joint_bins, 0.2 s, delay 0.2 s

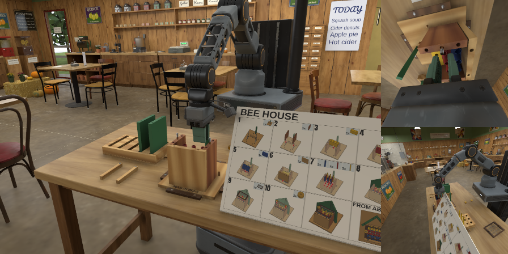R joints -11 49 81 0 50 -93, 590 104 166, 0 0 -100, 97 24 0, 17. Torso joints 578. Base. Camera 1210 562 468, -74 -59 -33, -62 78 -3

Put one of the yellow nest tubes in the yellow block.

120 103 163 128 118 136 55 128 128 128 128
